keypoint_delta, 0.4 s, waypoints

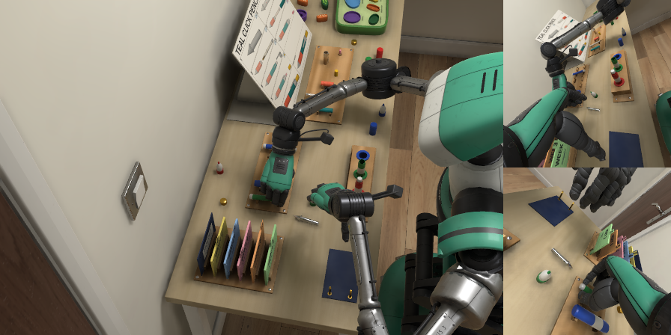R 0 1266 894, -9 100 2, -22 0 -98, 5, tips 15 32 124, 16 60 126, 7 44 74, -10 40 66, -21 39 60. L 124 1161 764, 0 100 0, 30 0 -95, 96, tips 15 12 123, 21 -106 124, 4 -106 125, -13 -107 122, -28 -104 102. Base. Camera 1298, -5 78 62, 100 6 0

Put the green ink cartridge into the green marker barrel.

R500500500499500495501500505t500505499i501492498m500500500r500500500l501500500 L500500500 B500500500
